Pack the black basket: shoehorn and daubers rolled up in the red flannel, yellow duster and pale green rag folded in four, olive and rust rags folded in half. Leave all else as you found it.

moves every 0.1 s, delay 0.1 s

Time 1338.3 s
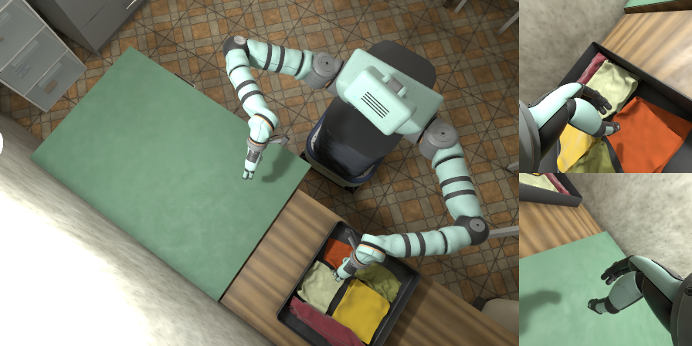C576 R490782319499600498455498411040t513513605i517566605m503566605e477747412 L565803239505600507560491580025t513479605i518442605m504442605e651753266

L517488503498505501500
L518488503499505502500
L518488503499506502500
L518488503499506501500
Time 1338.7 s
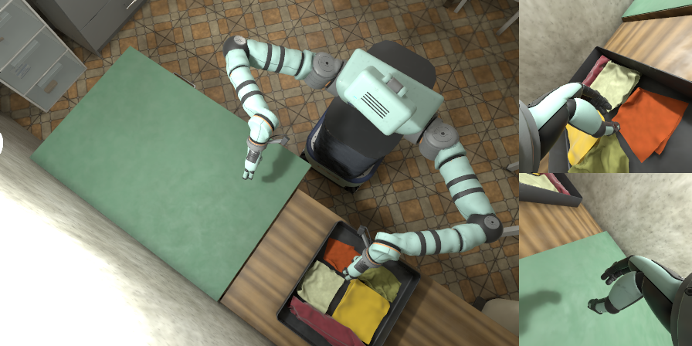C576 R490782319499600498455498411040t513513605i517566605m503566605e477747412 L572798240503600504566495575025t513479605i518442605m504442605e660752268

L518488503499505501500
L517489503499505501500
L517489502499505501500
L518488503499505501500
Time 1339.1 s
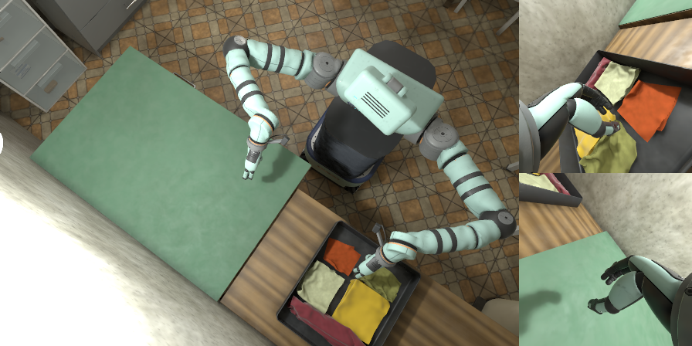C576 R490782319499600498455498411040t513513605i517566605m503566605e477747412 L581793240502600502573498569025t513479605i518442605m504442605e669751271

L518488503498505501500
L515489503499505501500
L509493502500503501500
hold
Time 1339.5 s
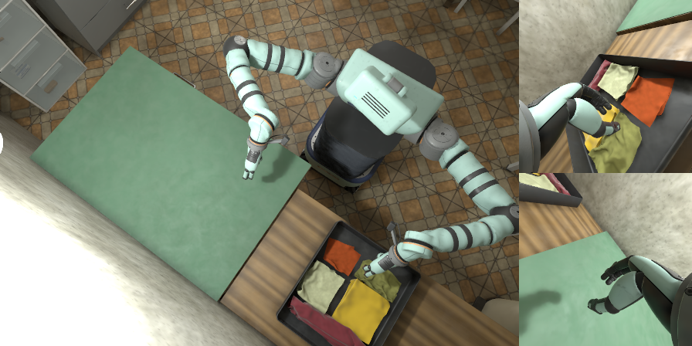C576 R490782319499600498455498411040t513513605i517566605m503566605e477747412 L586790241500600500576500564025t513479605i518442605m504442605e676751274

hold
hold
L501498501
L500501502499499501500t500503500i500497500m500498501
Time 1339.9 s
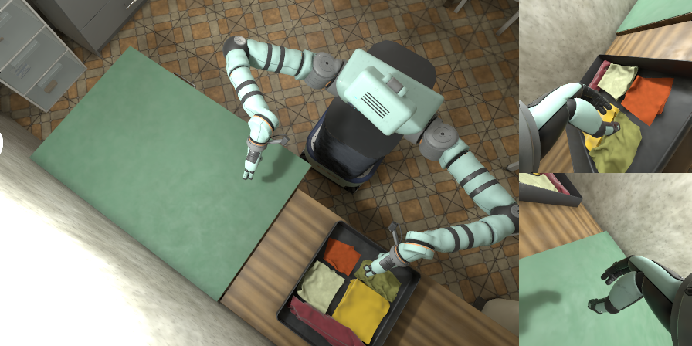C576 R490782319499600499455498411040t513513605i517566605m503566605e477747412 L586790241500600500576500565025t513479605i518442605m504442605e676751274

L497506503498496501500
L496510504498494502500m500498500
L495512504497494502500t500501500
L495511504497494502500
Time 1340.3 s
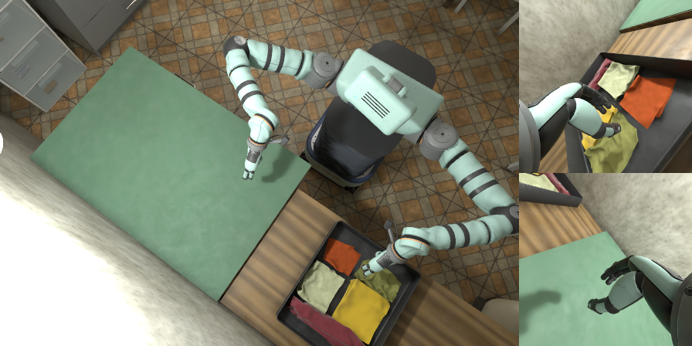C576 R490782319499600498455498411040t513513605i517566605m503566605e477747412 L584795242498600497571504570030t513482605i518439605m504440605e675752274

L495511505497493503500e494501497
L496511505497493503500
L496511505497494502500
L496511504498494502500
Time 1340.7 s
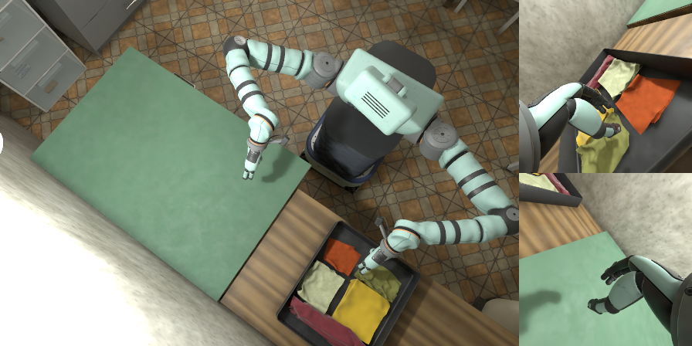C576 R490782319499600498455498411040t513513605i517566605m503566605e477747412 L582800244495600492564510577030t513482605i518439605m504440605e674752273

L495511504498494503500
L496512504498495502500
L497512504498496501500
L498511502
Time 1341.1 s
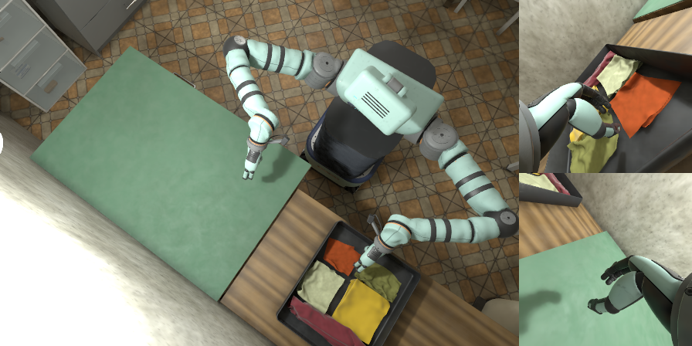C576 R490782319499600498455498411040t513513605i517566605m503566605e477747412 L579806245492599489557514581030t513482605i518439605m504440605e671755271

L499510501
L500506501
hold
hold
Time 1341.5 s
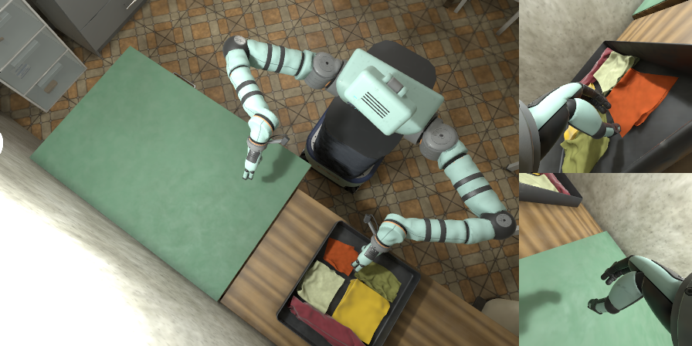C576 R490782319499600498455498411040t513513605i517566605m503566605e477747412 L579809245492599489557514581030t513482605i518439605m504440605e670756270

hold
L500501501
L500503501
L501504501
L501503501
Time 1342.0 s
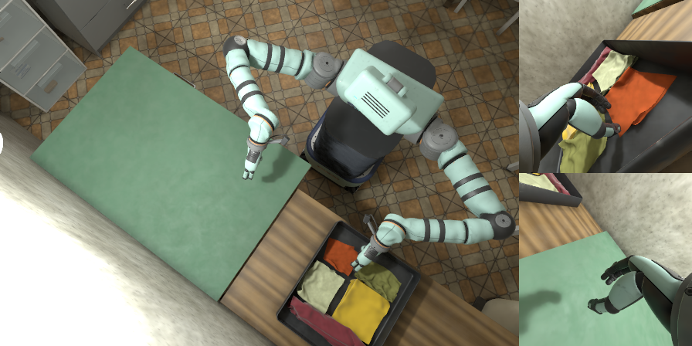C576 R490782319499600498455498411040t513513605i517566605m503566605e477747412 L579811245492599489557514581030t513482605i518439605m504440605e670757270

L501503501
L500504501
L500504500
L501503500
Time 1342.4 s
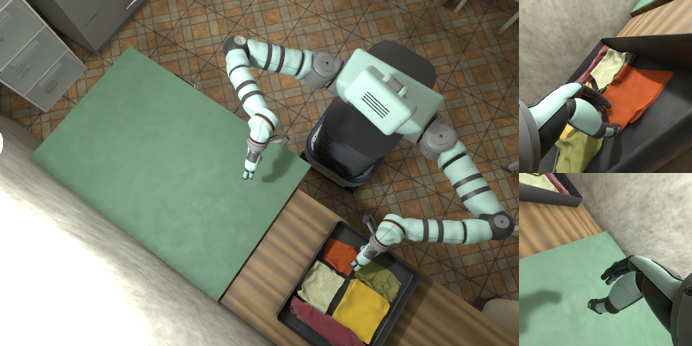C576 R490782319499600498455498411040t513513605i517566605m503566605e477747412 L579813245492599489557514581030t513482605i518439605m504440605e670758270

L501501501
hold
hold
L499501501
L499501503
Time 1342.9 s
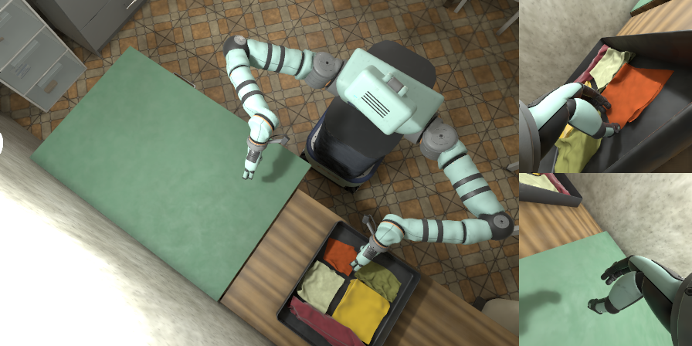C576 R490782319499600498455498411040t513513605i517566605m503566605e477747412 L579813245492599489557514581029t512481604i518439605m504440605e670758270

L499501503
L498500503t502502500
L498500504
L498500504t503503500
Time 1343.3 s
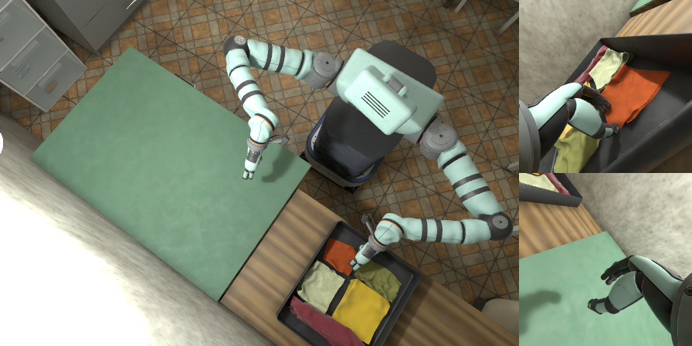C576 R490782319499600498455498411040t513513605i517566605m503566605e477747412 L578814246493599489557514581028t511480604i518439605m504440605e669758269

L498500504t502504501
L498500504t502504501
hold
hold
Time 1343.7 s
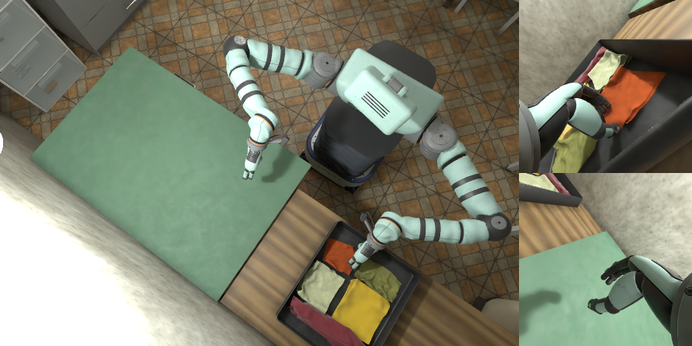C576 R490782319499600498455498411040t513513605i517566605m503566605e477747412 L577813247492599489557514581029t512481604i518439605m504440605e668758269

Lt502503501
hold
Lt503504501
L500501503
L499501504
L498501505
L498501505
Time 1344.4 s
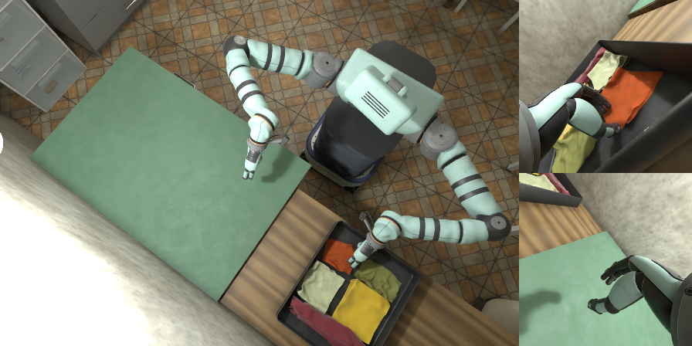C576 R490782319499600498455498411040t513513605i517566605m503566605e477747412 L577813248492599489557514581030t513482604i518439605m504440605e667758269

L498501504
L498501504t502504501
L498501504
L499501504
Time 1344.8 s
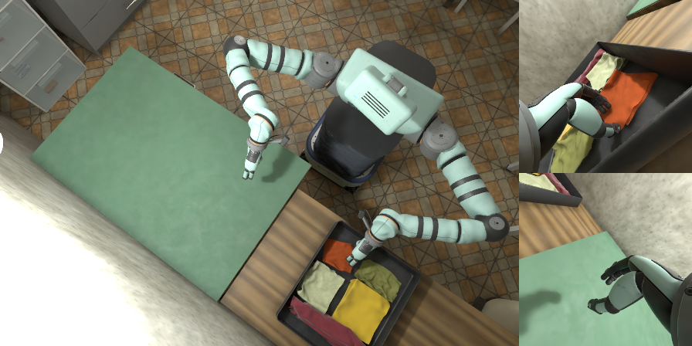C576 R490782319499600498455498411040t513513605i517566605m503566605e477747412 L576813250492599489557514581030t513482605i518439605m504440605e666758269

L499501503
hold
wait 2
L500501502
L499501503
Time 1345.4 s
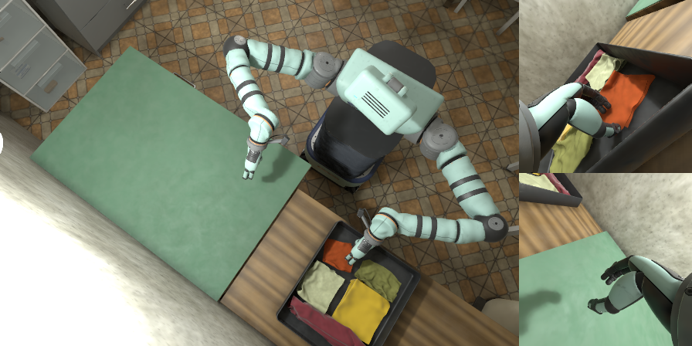C576 R490782319499600498455498411040t513513605i517566605m503566605e477747412 L575813250493599489557514581030t513482605i518439605m504440605e666758268

L498501504
L498501504t502503500
L498501504
L499501504
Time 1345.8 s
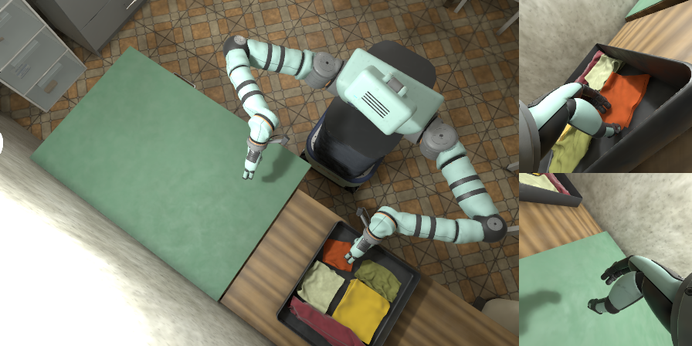C576 R490782319499600498455498411040t513513605i517566605m503566605e477747412 L574813252493599489557514581030t513482605i518439605m504440605e665758268

L499501503
hold
hold
hold
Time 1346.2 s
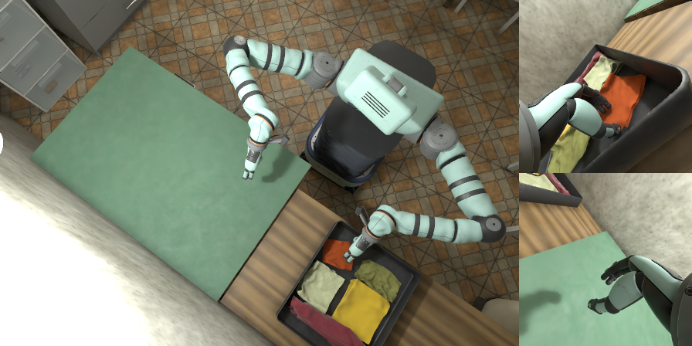C576 R490782319499600498455498411040t513513605i517566605m503566605e477747412 L574813252492599489557514581031t513483604i518439605m504440605e664758268

L501501501
L501498501e497497500
L500492500501500499500
L500486500502500499500
L500483500502500499500t499498500
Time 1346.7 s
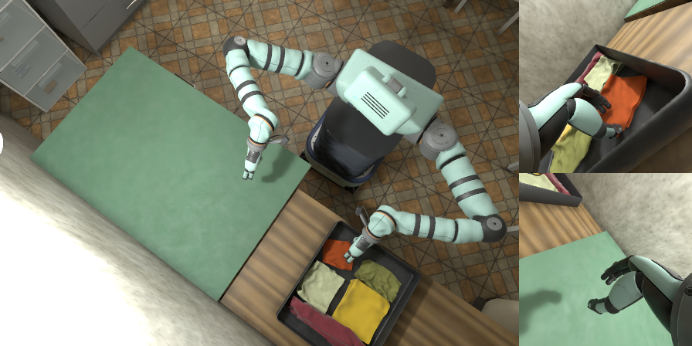C576 R490782319499600499455498411040t513513605i517566605m503566605e477747412 L574811252494599490557512581033t515485605i518439605m504440605e664756268

L501484499502500499500
L502485497502501498500
L504486495502502498500
L505487493502503499500
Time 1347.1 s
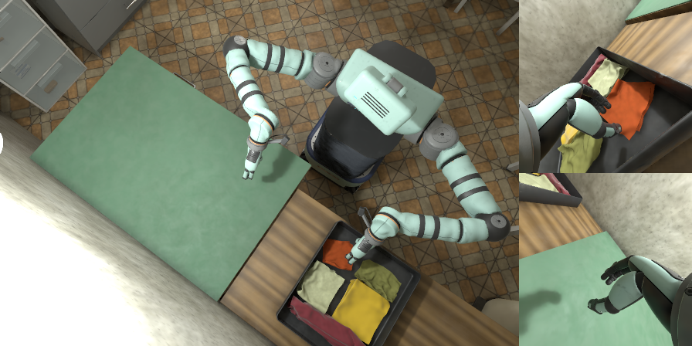C576 R490782319499600498455498411040t513513605i517566605m503566605e477747412 L574805251496600494559508581031t514483605i518439605m504439605e665753269

L505488491502503499500
L505489491502503499500t499499500
L505489492501503499500
L505489492501503499500
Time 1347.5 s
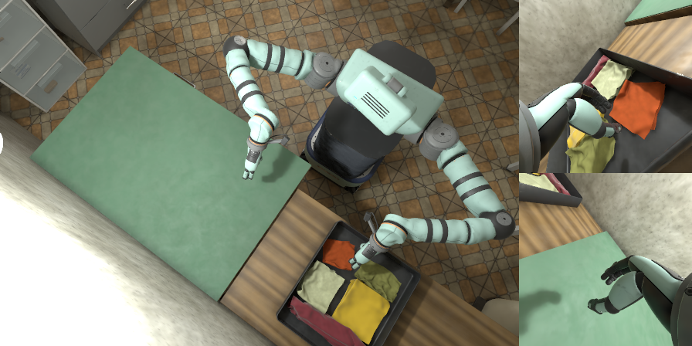C576 R490782319499600498455498411040t513513605i517566605m503566605e477747412 L576800247497600496563504578030t513482605i518439605m504440605e668752270

L505488492501503499500
L505488491501503499500
L505488491502504498500
L505489492502503498500
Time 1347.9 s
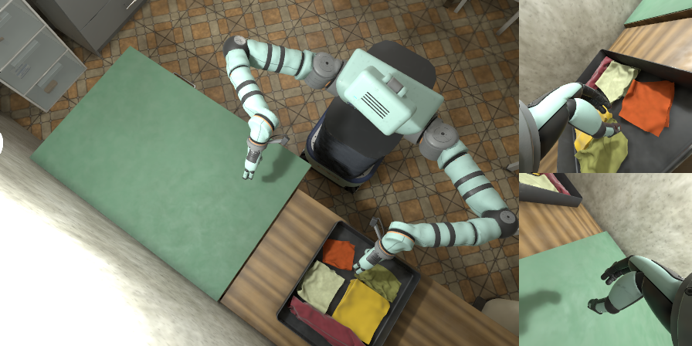C576 R490782319499600498455498411040t513513605i517566605m503566605e477747412 L578795243499600499567501574030t513482605i518439605m504440605e669751271

L504491494501502499500
hold
hold
hold
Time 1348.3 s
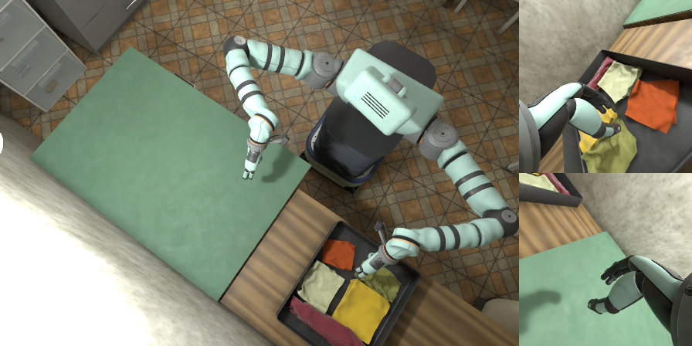C576 R490782319499600498455498411040t513513605i517566605m503566605e477747412 L579794241500600500568500573030t513482605i518439605m504440605e669751271

L496502504500498500500t500502500i500498500m500498500
L490505508500495500500
L487505510500494500500
L488505510500494500500
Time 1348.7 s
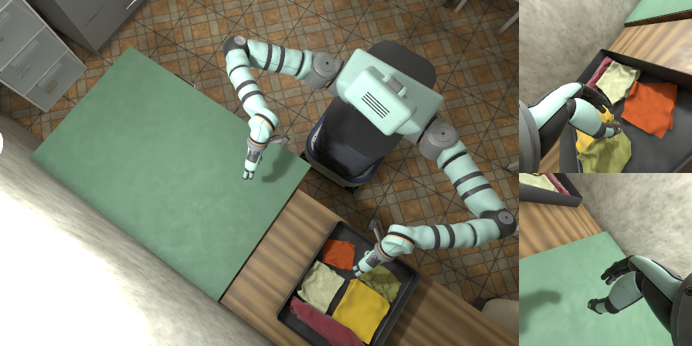C576 R490782319499600498455498411040t513513605i517566605m503566605e477747412 L576796243500600500564499577033t513483605i518438605m503438605e665751270

L488506510500495500500
L488506509499495500500
L488505509499494501500
L488505510500494501500
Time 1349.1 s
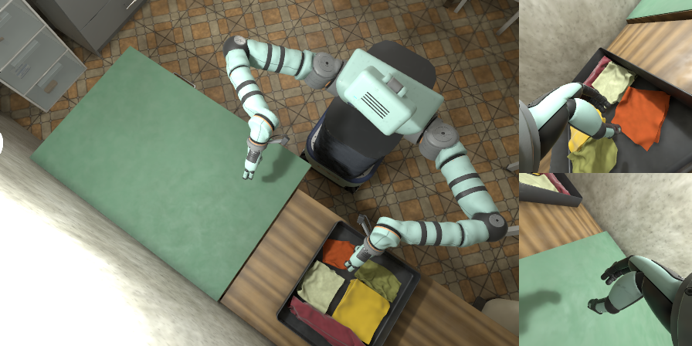C576 R490782319499600498455498411040t513513605i517566605m503566605e477747412 L570799247500600500557500582033t513484605i518437605m503438605e659751268

L488506510500495500500
L489506509500495500500
L490507508500494500500e481498498
L491509507500494500500
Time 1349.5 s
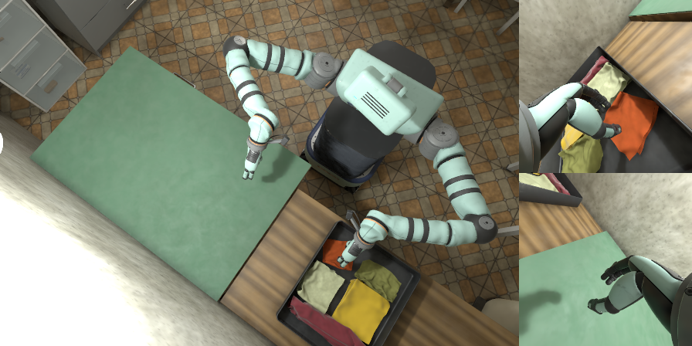C576 R490782319499600499455498411040t513513605i517566605m503566605e477747412 L565802251500600500549500587033t513484605i518437605m503438605e652751267

L492511506500495500500
L494512504500496500500
L496511503500497500500
L497508503500497500500
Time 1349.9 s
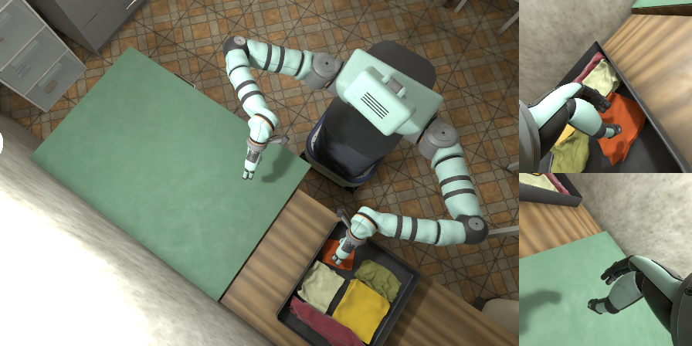C576 R490782319499600498455498411040t513513605i517566605m503566605e477747412 L562808253500600500544500590033t513484605i518437605m503438605e646752266

L499504502
hold
hold
hold
L501501500
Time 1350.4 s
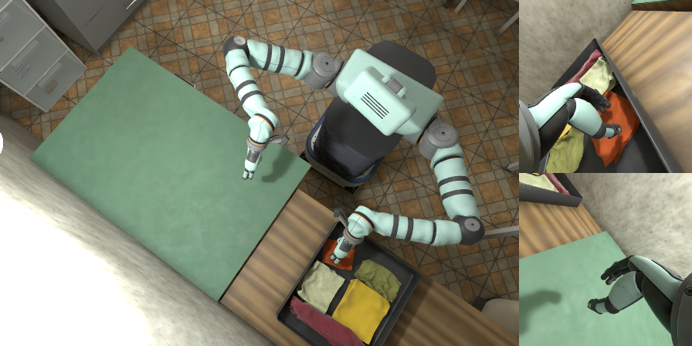C576 R490782319499600498455498411040t513513605i517566605m503566605e477747412 L561809253500600500542500591033t513484605i518437605m503438605e645753266

L501503500
L501504501
L501504501
L501504501
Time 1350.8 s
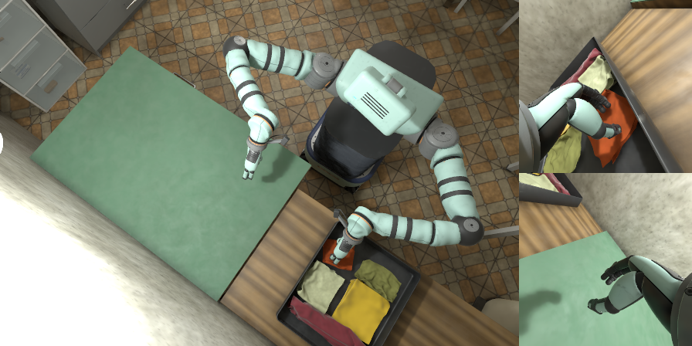C576 R490782319499600498455498411040t513513605i517566605m503566605e477747412 L561812253500600500542500591033t513484605i518437605m503438605e645754266

L501504501
L501504500
L500503500
L500501501
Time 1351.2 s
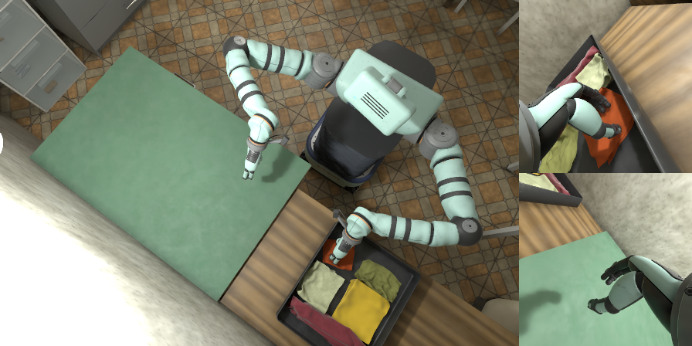C576 R490782319499600498455498411040t513513605i517566605m503566605e477747412 L561814253500600500542500591033t512484605i518438605m503438605e645755266

L501500501
hold
hold
L503500501500503500500
L504500500500506500500t501501499
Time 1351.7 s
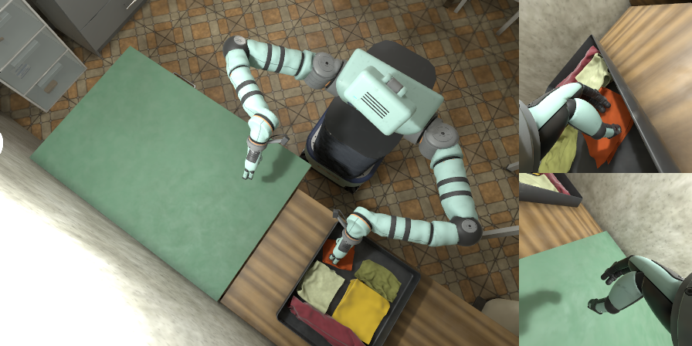C576 R490782319499600498455498411040t513513605i517566605m503566605e477747412 L561814253500600500544500590033t513483605i518437605m503438605e646755266

L505500500500508500500
L505500501500508500500m500499501
L505500501500508500500t499501500
L505500500500508500500
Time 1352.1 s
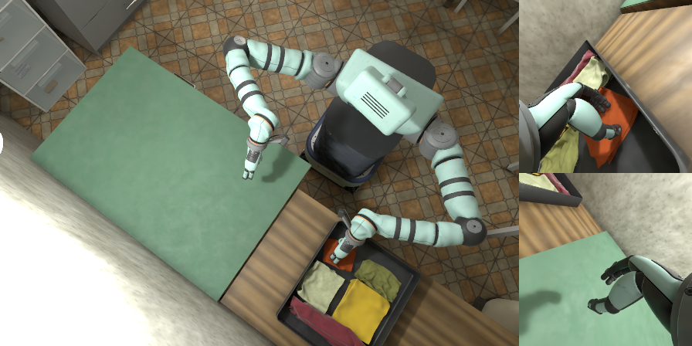C576 R490782319499600498455498411040t513513605i517566605m503566605e477747412 L563814253500600499554500584034t513484604i518437605m504437605e650756266

L505500500500508500500
L505500500501507500500
L505500500501507500500
L505500501500508500500i500501500
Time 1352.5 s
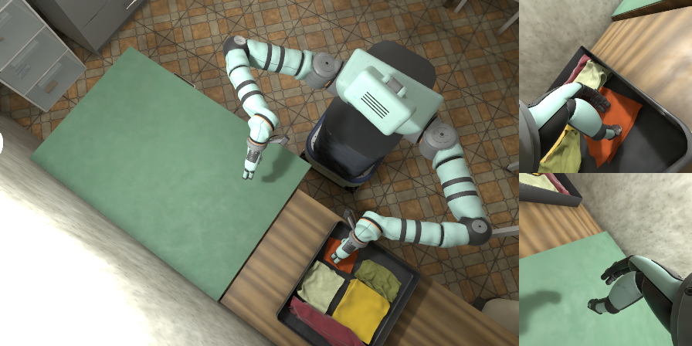C576 R490782319499600498455498411040t513513605i517566605m503566605e477747412 L565814252500600500563500578035t513485604i518437605m504437605e654757266

L505500501500508500500t500499500
L504500500501507500500
L503500500501504500500
L502500501500502500500t500500501
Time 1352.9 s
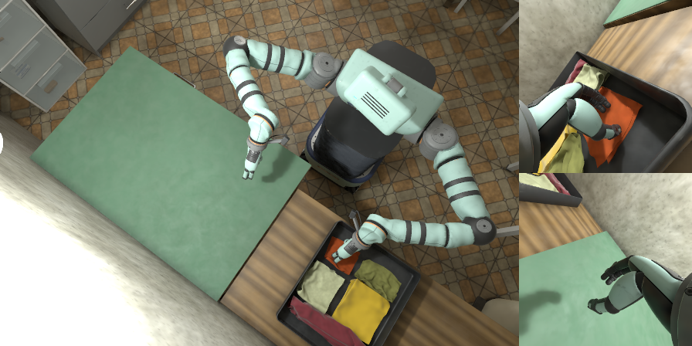C576 R490782319499600498455498411040t513513605i517566605m503566605e477747412 L566814252500600500570500571034t513484604i518437605m504437605e657757266

hold
hold
L501500500t500503500i499498500m500497500
L500500500t500510500i499491501m499490500
L499500499t500518499i499483500m499483499
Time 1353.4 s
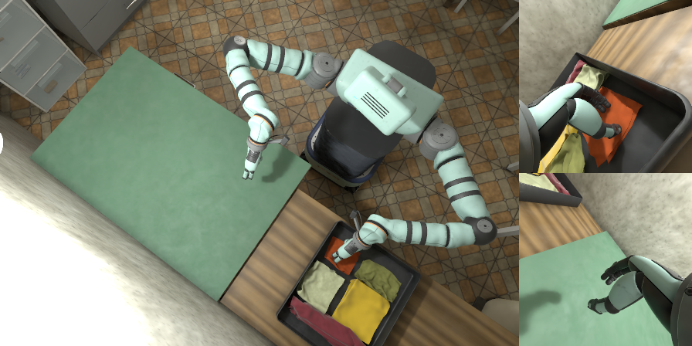C576 R490782319499600498455498411040t513513605i517566605m503566605e477747412 L566814252500600500571500571035t513484605i517437605m504436605e657757266

L499500498t500520499i500481499m499481499
L499500498t500517498i500484498m500484499
L498499498t500504500i501491498
L498499499t500497501
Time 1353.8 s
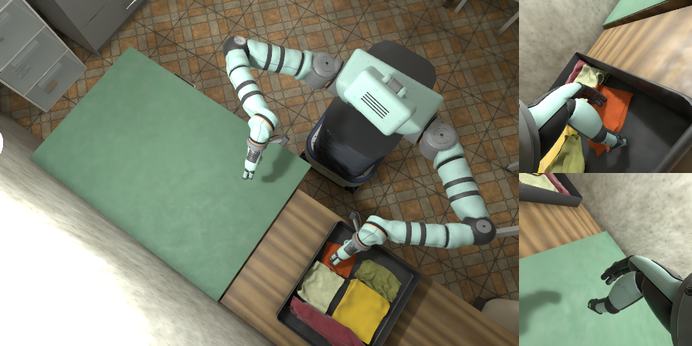C576 R490782319499600498455498411040t513513605i517566605m503566605e477747412 L565814251500600500571500571076t513505604i517416605m503416604e656758266

L498499499t500494501i501504501m501500500
L498499498i500507501m501502500
L498499498i500507501m501504501
L499499499i500505501m500504501
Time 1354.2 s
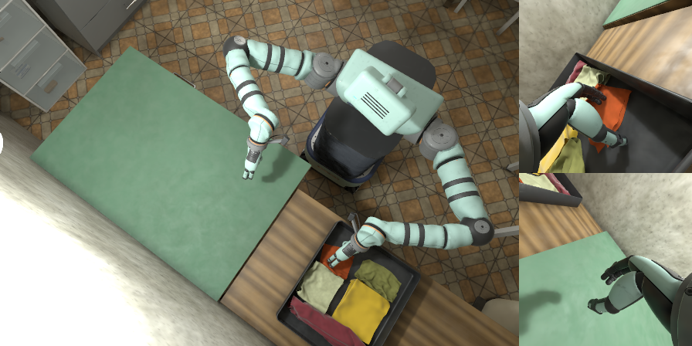C576 R490782319499600498455498411040t513513605i517566605m503566605e477747412 L564814250500600500571500571069t513499605i518419605m503416604e655758266

L499499499m500504501
Li500503501m500504501
Li500502500m500504500
hold
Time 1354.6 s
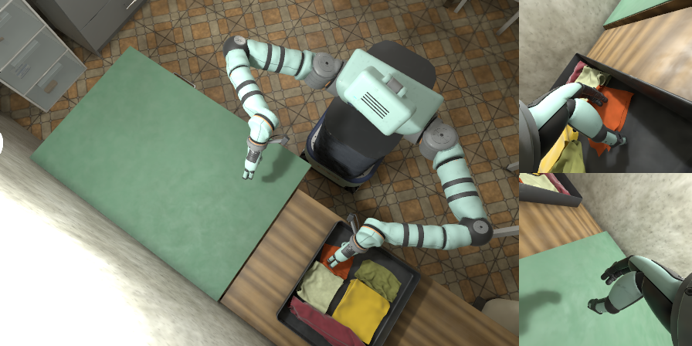C576 R490782319499600498455498411040t513513605i517566605m503566605e477747412 L563814250500600499571500571065t513499605i518423606m503421605e654758266

Lm500503500
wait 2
L503499502
L505499503
L505499503501501500500i500499500
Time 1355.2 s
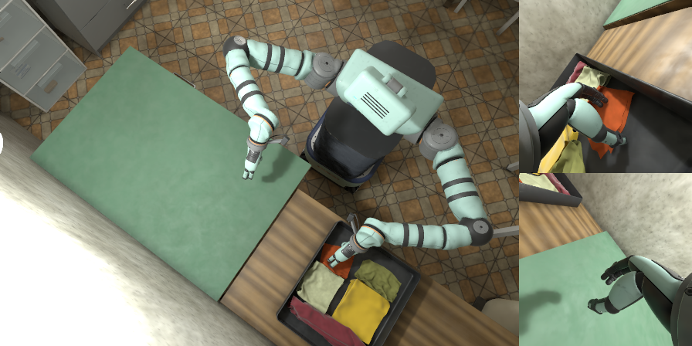C576 R490782319499600498455498411040t513513605i517566605m503566605e477747412 L564814250500600499571500571063t513499605i518424605m503423605e655758266

L505499504501502500500
L505500504
L505499504500501500500
L505499504500502499500
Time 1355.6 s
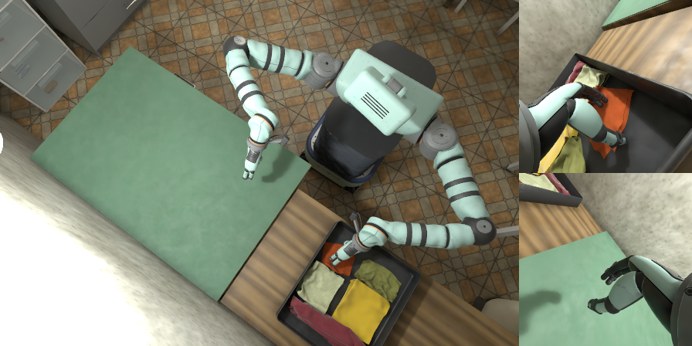C576 R490782319499600498455498411040t513513605i517566605m503566605e477747412 L566814252500600500572500569064t513499605i518423605m503423605e657758266

L505500504
L505499503500501500500m501500501
L505499503
L505500504501501500500
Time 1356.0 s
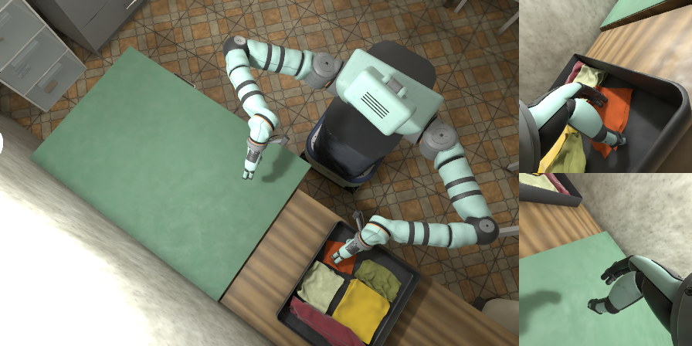C576 R490782319499600498455498411040t513513605i517566605m503566605e477747412 L567814253500600499574500568064t513499605i518422605m504422605e659758267

L505500504501502500500m500501500
L505500504
L505500503500501499500
Lm499502500
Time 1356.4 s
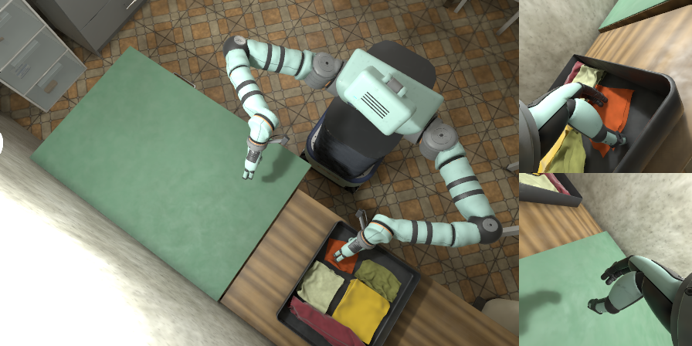C576 R490782319499600498455498411040t513513605i517566605m503566605e477747412 L569814254500600500575500566065t513499605i518422605m504422605e662757267

hold
hold
hold
L500495501
L500491501500499501500
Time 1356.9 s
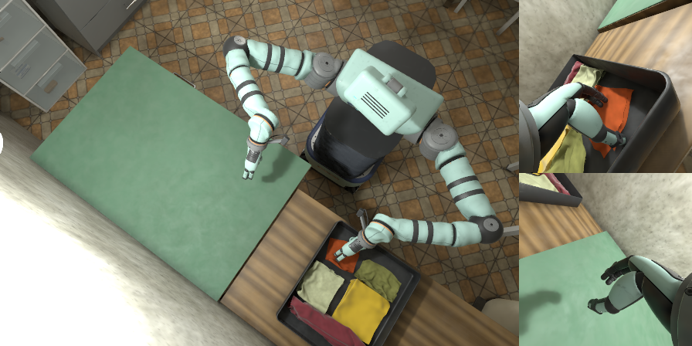C576 R490782319499600498455498411040t513513605i517566605m503566605e477747412 L570814254500600500575500566064t513499605i518422605m503422605e662757267

L500489500
L500489500499499501500m500499500
L500492500
hold
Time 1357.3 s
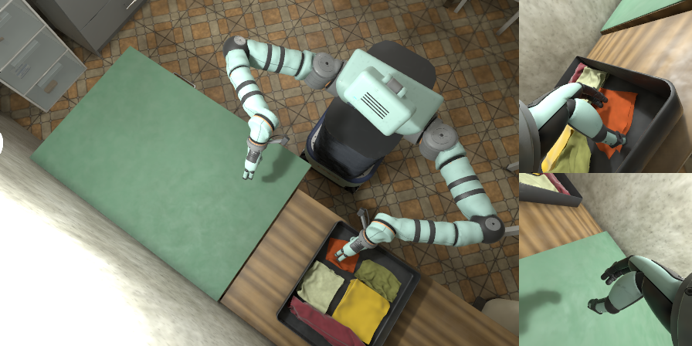C576 R490782319499600498455498411040t513513605i517566605m503566605e477747412 L569810254499600499574502567064t513499605i518422605m503423605e662756268

hold
L500499501
L500499501500499500500t500498500i500502500m500503500
L498498500499496501500t500492500i500508500m500508500
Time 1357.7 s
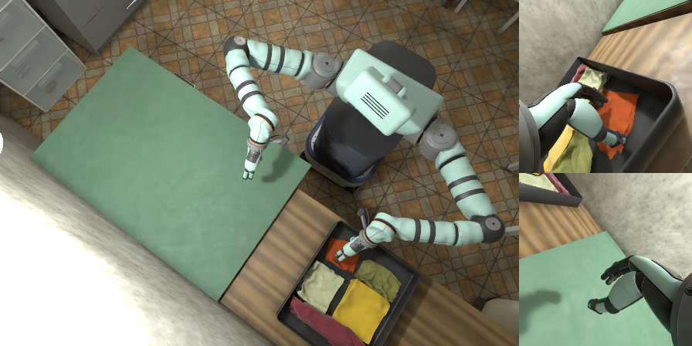C576 R490782319499600498455498411040t513513605i517566605m503566605e477747412 L569810254499600499574502567063t513499605i518423605m503423605e662756268

L495497498498492502500t500488500i500512500m500512500
L494498497498490502500t500489500i500512500m500512500
L494498497498490501500t500491500i500505500m500505500e484497498
L494498498499490501500t500497500i500504500m500504500
